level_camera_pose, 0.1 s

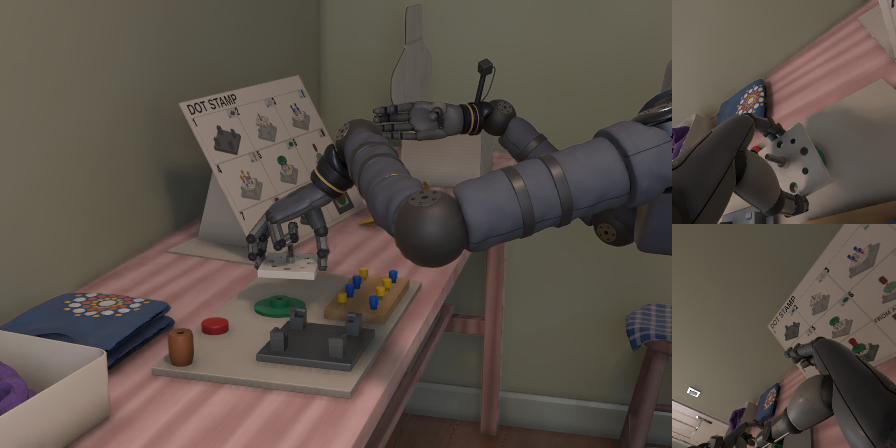R 130 302 1879, -53 -6 -85, -85 3 53, 96, tips 15 -12 123, 21 106 124, 4 106 125, -13 107 122, -28 104 102. L -71 472 1509, -2 100 0, 99 2 -13, 83, tips 15 0 124, 23 -98 125, 6 -98 125, -10 -42 56, -22 -41 51. Base. Camera 562, 0 26 96, 100 0 0
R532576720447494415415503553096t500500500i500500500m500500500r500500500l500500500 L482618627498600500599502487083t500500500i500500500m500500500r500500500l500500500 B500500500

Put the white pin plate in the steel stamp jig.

L486616615499600500599501483068t500481500i500508501m500510500r500498499
